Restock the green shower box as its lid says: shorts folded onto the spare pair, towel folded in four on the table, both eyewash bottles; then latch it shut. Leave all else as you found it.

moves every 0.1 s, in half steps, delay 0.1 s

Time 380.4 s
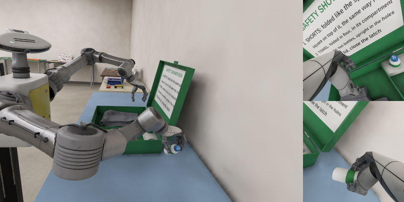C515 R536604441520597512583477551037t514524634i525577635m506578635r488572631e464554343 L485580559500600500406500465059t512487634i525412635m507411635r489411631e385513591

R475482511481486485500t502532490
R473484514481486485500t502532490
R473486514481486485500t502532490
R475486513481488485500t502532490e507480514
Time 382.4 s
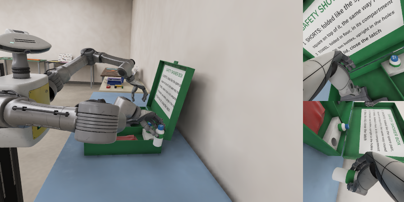C515 R518592456571566476537493593037t514525634i526577635m507578635r488572631e470542358 L485580559500600500406500465059t512487634i525412635m507411635r489411631e385514591

R491496515485490489500t502532490
R493496510490492493500t502532490
Rt502532490
Rt502532490
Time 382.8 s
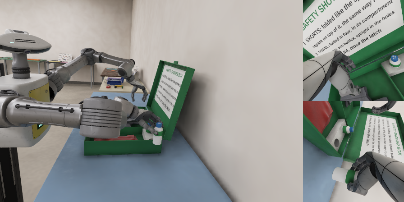C515 R516591459578558475530500595037t514525634i526577635m507578635r488572631e472541362 L485580559500600500406500465059t512487634i525412635m507411635r489411631e385514591

Rt502532490
Rt502532490
R496498506t502532490
R493498522t502531490
R492498535t502531490e512500537
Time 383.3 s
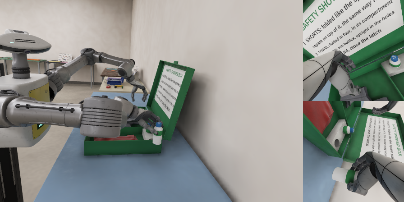C515 R516591460578558475530500595037t514525634i526577635m507578635r488572631e472541362 L485580559500600500406500465059t512487634i525412635m507411635r489411631e385514591

R492496539500500498500t502532490e512500541
R492496537t502532490e510500541
R492498535t502532490e508502542
R492498533t502531490
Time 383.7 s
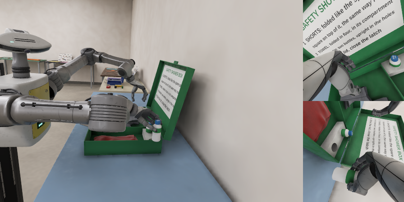C515 R515591468578557475530500595037t514525634i526577635m507578635r488572631e474540371 L485580559500600500406500465059t512487634i525412635m507411635r489411631e385513591

R492496533t502531490
R492498535t502531490
R492498537t502532490
R492498537t502532490
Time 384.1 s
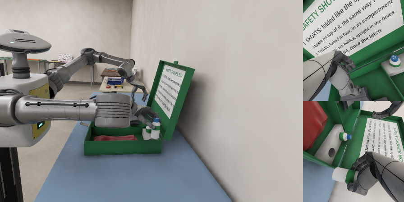C515 R514591476578557475530500595037t514524634i526577635m507578635r488572631e476541379 L485580559500600500406500465059t512487634i525412635m507411635r489411631e385513591

R490500537t502531490
R492502535t502531490e502500542
R492502533t502531490
R494502528t502531490
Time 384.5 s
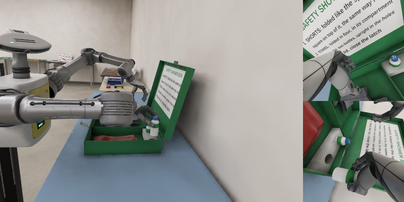C515 R512592484578557475530500595037t514524634i526577635m507578635r488572631e477542387 L485580559500600500406500465059t512487634i525412635m507411635r489411631e385513591

R493504524t502531490
R495504518t502531490
R495506514t502531490
R497506510t502531490
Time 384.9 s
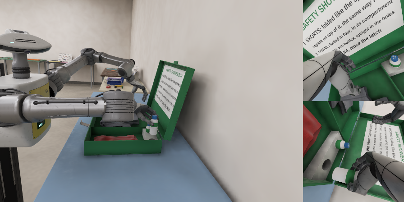C515 R512593490578557475530500595037t514524634i526577635m507578635r488572631e477543393 L485580559500600500406500465059t512487634i525412635m507411635r489411631e385513591

R496510508t502531490
R496514508t502531490
R498516508t502531490
R498518506t502531490i497479494
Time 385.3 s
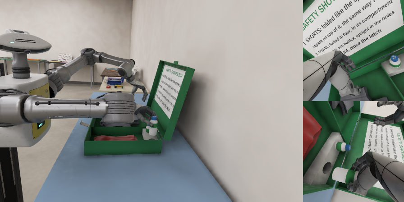C515 R511596493578557475530500595037t514524634i526577635m507578635r488572631e477545396 L485580559500600500406500465059t512487634i525412635m507411635r489411631e385513591

R498520504t502531490
R498520502t502531490
R498520500t502531490
R498516500t502531490
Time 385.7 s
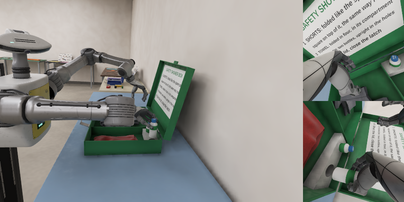C515 R511600494578557475530500595037t514524634i525577635m507578635r488572631e477549398 L485580559500600500406500465059t512487634i525412635m507411635r489411631e385513591

R498508498t502531490
Rt502531490
Rt502531490
Rt502531490
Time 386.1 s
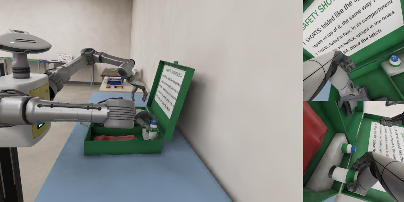C515 R511603494578557475530500595037t514524634i525577635m507578635r488572631e477551398 L485580559500600500406500465059t512487634i525412635m507411635r489411631e385513591

R498498500t502531490
R496500500t502531490
R496500500t502531490
R496502500t502531490
R498502500t502531490e502500504
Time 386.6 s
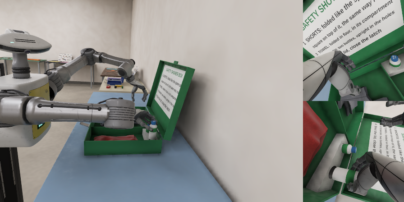C515 R511603495578557475530500595037t514524634i525577635m507578635r488572631e477551398 L485580559500600500406500465059t512487634i525412635m507411635r489411631e385513591

R498504498t502531490e500498504
R498504498t502531490
R498506498t502531490
R498506498t502531490
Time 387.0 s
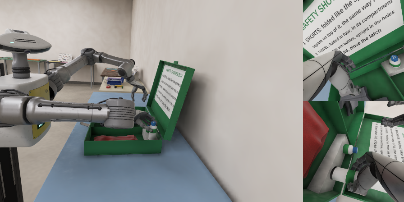C515 R511605495578557475530500595037t514524634i525577635m507578635r488572631e477551399 L485580559500600500406500465059t512487634i525412635m507411635r489411631e385513591

R498508498t502531490
R498508498t502531490
R498508498t502531490
R498510496t502531490
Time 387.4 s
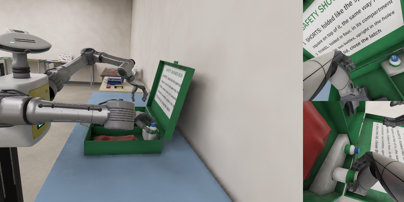C515 R511607495578557475530500595037t514524634i525577635m507578635r488572631e477552399 L485580559500600500406500465059t512487634i525412635m507411635r489411631e385513591

R498510496t502531490
R498508498t502531490
Rt502531490
Rt502531490
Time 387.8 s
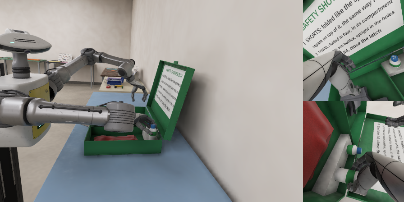C515 R511610495578557475530500595037t514524634i525577635m507577635r488572631e477554399 L485580559500600500406500465059t512487634i525412635m507411635r489411631e385513591

Rt501531490
Rt501531490
R498500498t501531490
R498504498t501531490
R498508496t501531490
R498508496t501531490
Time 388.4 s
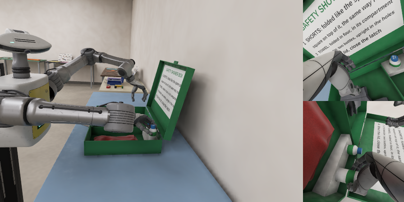C515 R511610495578557475530500595037t514524634i525577635m507577635r488572631e477555400 L485580559500600500406500465059t512487634i525412635m507411635r489411631e385513591

R498510498t501531490
R498510498t501531490
R496510498t501531490
R496510498t501531490
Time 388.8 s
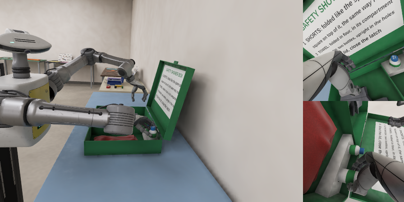C515 R511612495578557475530500595037t514524634i525577635m507577635r488572631e477557400 L485580559500600500406500465059t512487634i525412635m507411635r489411631e385513591

R498510498t501531490
R498508498t501531490
R498508498t501531490
R498508496t501531490
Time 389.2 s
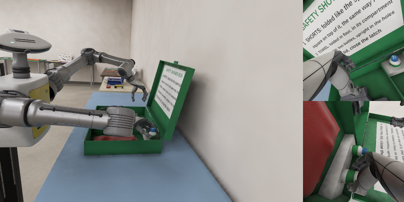C515 R511615495578557475530500595037t514524634i525577635m507577635r488572631e477559400 L485580559500600500406500465059t512487634i525412635m507411635r489411631e385513591

R498506496t501531490
Rt501531490
Rt501531490
R496498498t501531490
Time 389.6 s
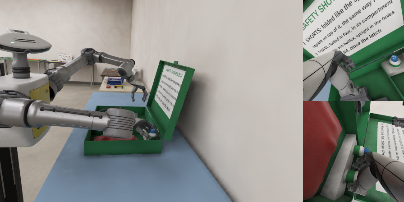C515 R511617495578557475530500595037t514524634i525577635m507577635r488572631e477560400 L485580559500600500406500465059t512487634i525412635m507411635r489411631e385513591

Rt501531490
Rt502540485i498474492m499485495
Rt503542484i498473491m499484494
Rt503544482i498471490m499482493r500497500
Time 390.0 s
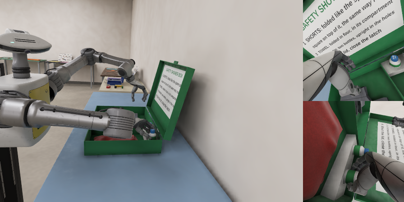C515 R511617495578557475530500595036t514525634i525577635m506577635r488572631e477560400 L485580559500600500406500465059t512487634i525412635m507411635r489411631e385513591

Rt503544482m500482494
Rt503543483r500494498
Rt503542483r500494498
Rt501523494i497486496m499491497r500498499
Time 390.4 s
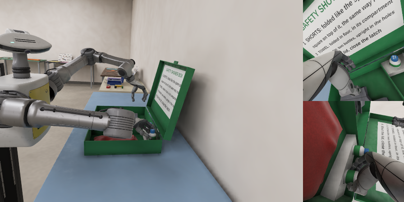C515 R511617495578557475530500595036t514524634i527576635m507577635r488569631e477560400 L485580559500600500406500465059t512487634i525412635m507411635r489411631e385513591

Rt500501500i499500500m499500500r500502501
Rt500501500
Rt500501500i501500500m500501500r500502501
Rt500501500i501500500r500502500
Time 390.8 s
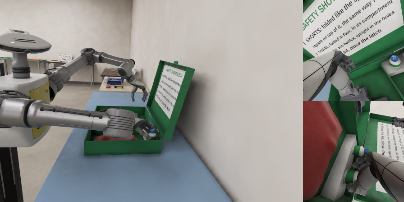C515 R511617495578557475530500595041t514522634i526578636m507579635r488571632e477560400 L485580559500600500406500465059t512487634i525412635m507411635r489411631e385513591

Rt500500499m500501500r500502500
Rt500498499i500502500m500502500r500504500
R500498498i500503499m500502499r500503500
Rt499496500i500505500m500504500r500505500
Rt499496500i499504500m500504500r500509500
Rt500497500r501509500
